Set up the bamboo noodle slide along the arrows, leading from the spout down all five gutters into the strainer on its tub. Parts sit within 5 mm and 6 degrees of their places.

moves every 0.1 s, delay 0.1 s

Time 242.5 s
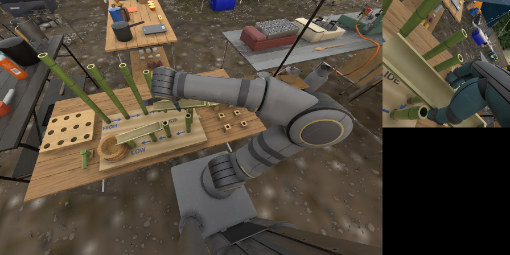C558 R490600339515599500496500600040t512511604i517563605m503564605e561552286 E483559

R491517493500480501500
R494515495500485500500
R496514497500490500500e508506506
R498509499499494500500
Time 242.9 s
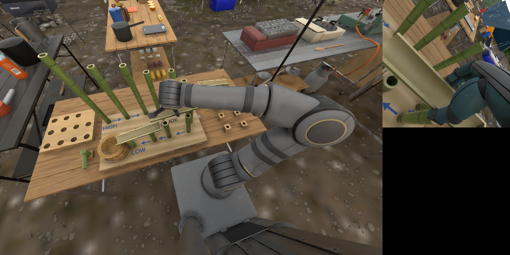C558 R487606336514599504474500597040t512511604i517563605m503564605e565555288 E483559

hold
hold
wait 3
R501500501
R501500502t499517497m501494499
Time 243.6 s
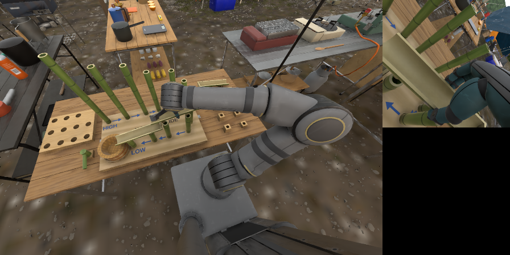C558 R486608336513599504470500596040t512511604i517563605m503564605e566556289 E483559

hold
hold
hold
R502505502501502500500
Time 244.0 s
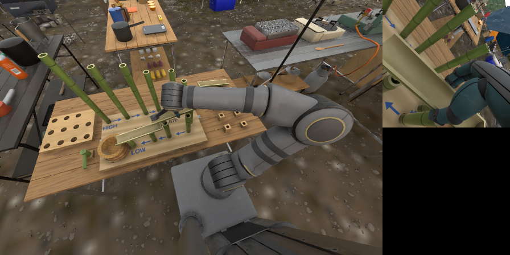C558 R487608336513599504470500596040t511511604i518563605m504564605e566556289 E483559

R504510503502503499500t502517497m500493498
R503511503502503499500
R502508502
R501507501
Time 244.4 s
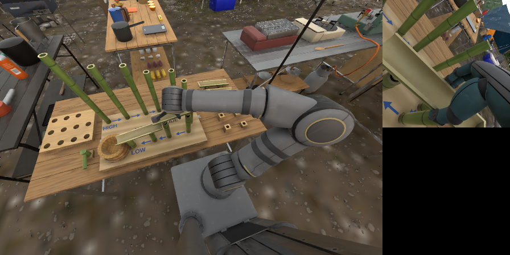C558 R487610337514599505473499596040t511511604i518563605m504564605e566555288 E483559

R500506501
R500508501
R500508501t503517497
R500508500
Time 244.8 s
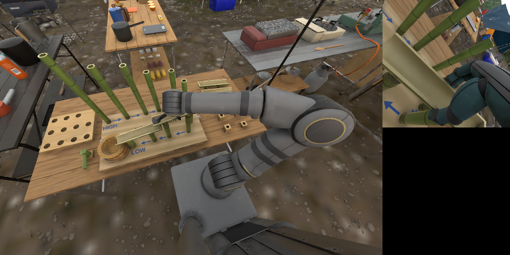C558 R488613337514599505473499596040t511511604i518563605m504564605e565555288 E483559

R500507500
hold
hold
hold
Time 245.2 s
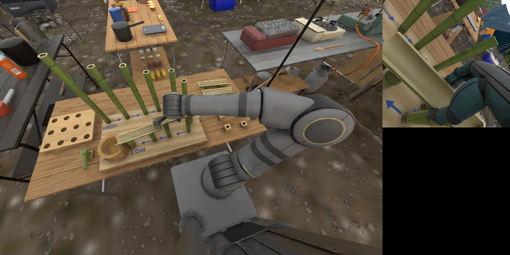C558 R488615337514599505473499596040t513511604i518563605m504564605e564554288 E483559

hold
Rt500509499i500494499m500497499
Rt500500501i500499500m500499500
Rt500499500i500501500m500501500
Rt500499500i500502500m500502500
Rt500499500i500503500m500503500
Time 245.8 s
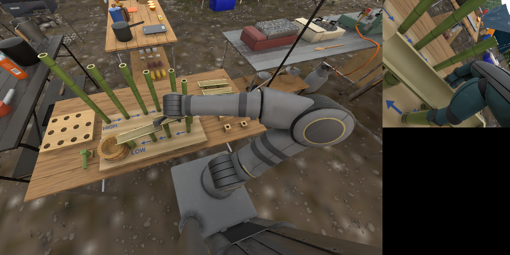C558 R488615337514599505473499596043t513509605i518564605m503564605e564554288 E483559

Rt500498500i500503500m500503500
Rt500493500i500509500m500509500
Rt500494500i500509500
Rt500496500
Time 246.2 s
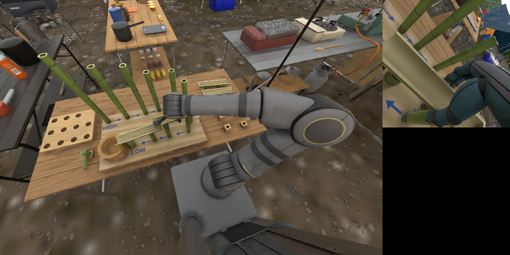C558 R488615337514599505473499596050t513507604i518569606m503569605e564554288 E483559

Rm500503500
hold
hold
R501490501
R501480502e506504503
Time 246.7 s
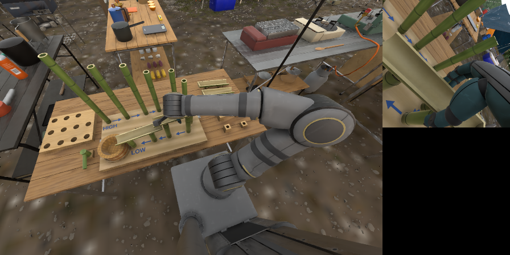C558 R488615337514599505473499596060t512502604i518575605m503576605e564554288 E483559

R506472505500500502500e512508503
R512470509499500503500t500499500i500502500m500502500e517512502
R524472517498500504500e524517499
R534477525498500504500m500501500e528522497
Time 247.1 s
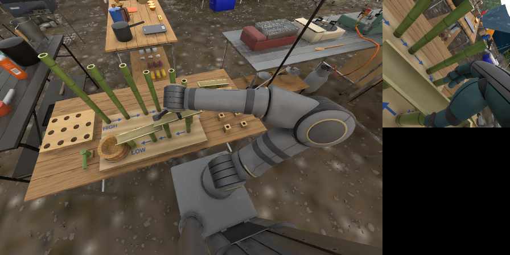C558 R489608338513599505473498596061t512502604i518576605m503576605e568557288 E483559

R544486534498499504500e532527495
R550494539499499505500e531530493
R554504542499499505500e530531493
R554511543499500505500e526530493
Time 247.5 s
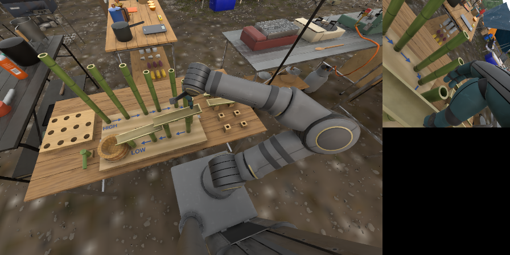C558 R500602346508600503473499596063t512501604i518577605m503577605e578565287 E483559

R553519542498500505500e522529495
R551525541498500505500e519528498
R549530541498500505500e517528500
R547533540499499505500e512521500
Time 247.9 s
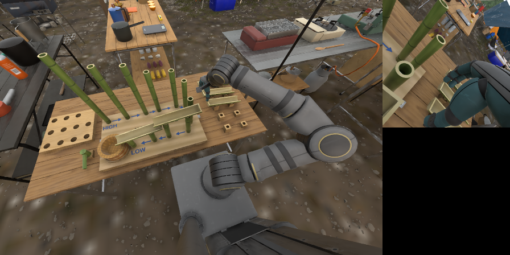C558 R520607362501600501472500596063t512501604i518577605m503577605e586575285 E483559

R547535539499499505500e508516501
R546536539499499504500e505511503
R546537538499500505500e503510507
R543539537498500505500e501508511
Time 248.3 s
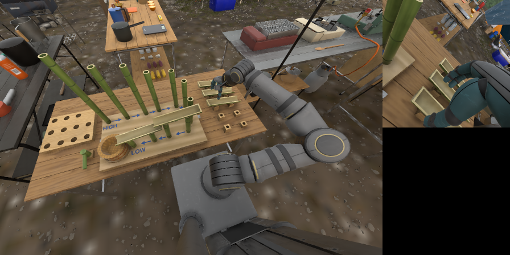C558 R536619375494600498471500596063t512501604i518577605m503577605e590582286 E483559

R538540532499500505500e500507512
R530539526499500504500e500508513
R520534517e500507510
R512528510499500502500e500504507
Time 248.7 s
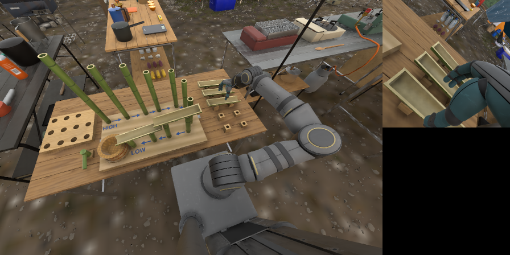C558 R549632386488599496470500596063t512501604i518577605m503577605e590585290 E483559

R505518504
hold
hold
hold
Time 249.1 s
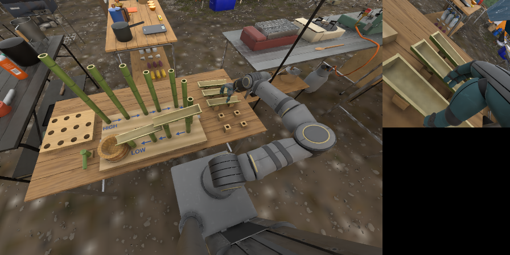C558 R552640389487599495470500596063t512501604i518577605m503577605e590586292 E483559

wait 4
R499500500
hold
hold
hold
R500510500
R500521500501500500500
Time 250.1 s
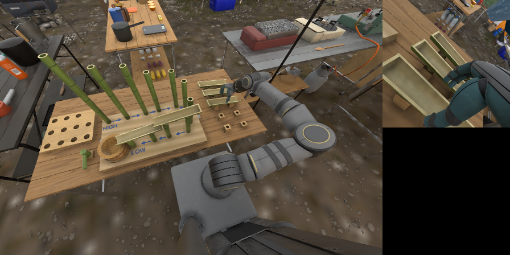C558 R552640389487599496470500596063t512501604i518577605m503577605e590586292 E483559

R500526500e499500502
R500523501e497496503
R500514501
hold
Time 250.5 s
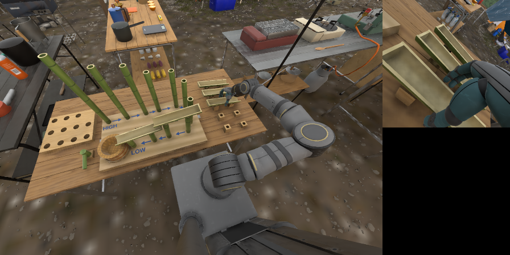C558 R552648389487599496471499596063t512501604i518577605m503577605e590586292 E483559

hold
Rt500503500i500498500m500497500
Rt500505500i500496500m500495500
Rt500505500i500495500m500495500
Rt500505500i500495500m500495500
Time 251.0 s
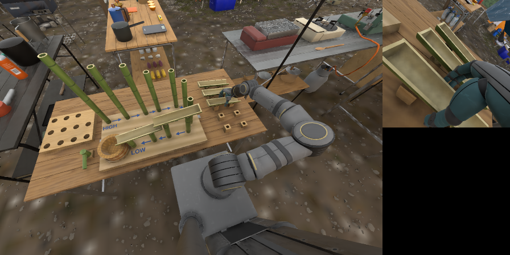C558 R552648389487599497470499596061t512503604i518576605m503576605e590586293 E483559

Rt500505500i500495500m500495500
Rt500505500i500495500m500495500
Rt500505500i500495500m500495500
Rt500504500i500495500m500495500
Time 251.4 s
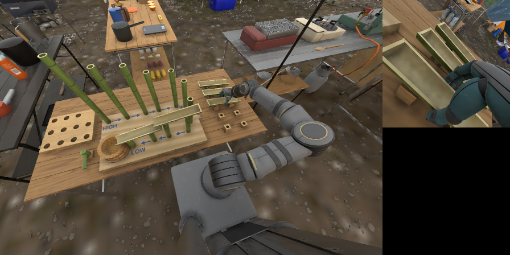C558 R552648389487599496470499596048t513509604i518570605m503569605e590586293 E483559

Rt500499500i500495500m500498500
Rt500502500i500498500
Rt501510499i500496499m500498499
Rt501517498i500493499m500496499
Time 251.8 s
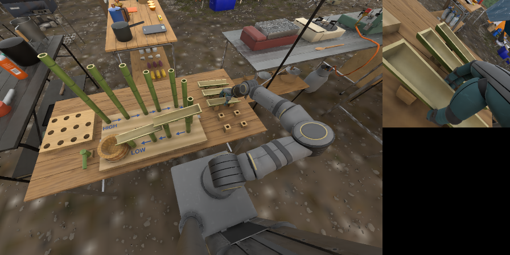C558 R552648389487599496470499596044t513509604i518566606m503566606e590586293 E483559

Rt501518497i500491498m500495498
Rt501517497i499489498m500493498
Ri499488498
Rm500493499
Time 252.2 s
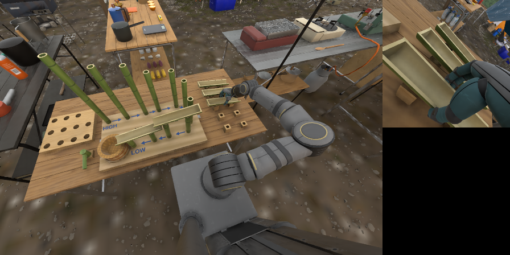C558 R552648389487599496470499596040t513513604i518565605m503566605e590586293 E483559

hold
hold
R500492500
R499483500500501500500
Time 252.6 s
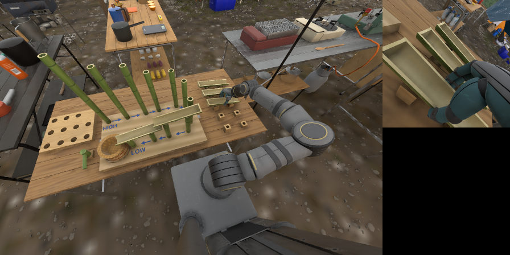C558 R552648389487599496470499596040t513512604i517565605m503565605e590586293 E483559

R498475500500504500500
R496470499500508500500
R492467497499513500500
R486464496500518500500
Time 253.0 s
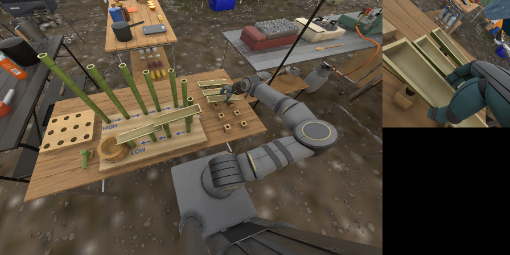C558 R551642389486599497474499597040t513512604i517565605m503565605e588582291 E483559

R481463494500521500500
R477463493500522500500e465453489
R474464492500523500500e461455489
R472465492500523500500e457459490
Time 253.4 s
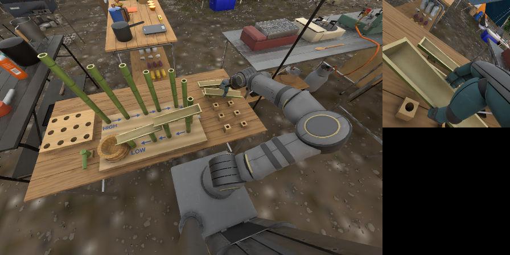C558 R546629387486599500497500600040t513512604i517565605m503565605e579567288 E483559

R471466491500524500500e455463490
R470466491499524500500
R470466491499523500500t500517497i500489499
R469466491500523500500
